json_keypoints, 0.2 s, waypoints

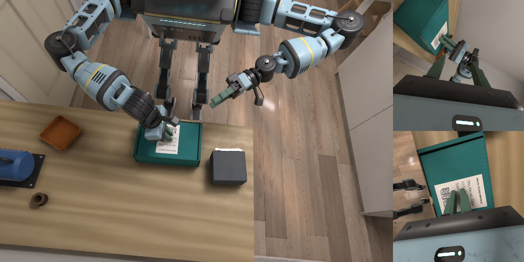R 578 -4 94, 3 39 -92, 100 1 4, 10. L 483 139 201, 61 -77 -20, 31 0 95, 60. Base. Camera 894 60 888, -40 4 -92, -8 99 8
{"right": {"points": [574.8, -51.1, 204.9, 563.3, -4.4, 94.0, 592.9, -4.0, 95.0]}, "left": {"points": [409.3, 230.5, 224.5, 495.1, 138.7, 238.9, 470.4, 138.7, 162.6]}, "base": [0.0, 0.0, 0.000]}

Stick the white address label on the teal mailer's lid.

{"right": {"points": [557.4, -51.0, 211.9, 545.7, -4.4, 101.0, 575.5, -3.9, 102.0]}, "left": {"points": [409.3, 230.3, 224.4, 495.3, 138.6, 238.8, 470.6, 138.6, 162.5]}}
